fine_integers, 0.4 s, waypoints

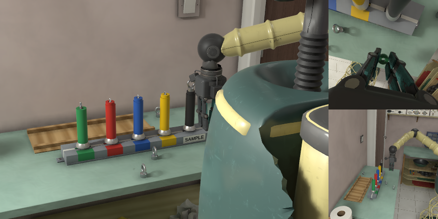R 655 -158 110, -1 0 -100, 0 -100 0, 23. Base. Camera -543 506 709, 85 -37 -38, -39 -92 2
65532,-15839,10985,31371,-63,-146,2277,0,0,0

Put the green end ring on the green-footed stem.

69882,-2471,16277,31365,73,-13,35,-1,0,-1
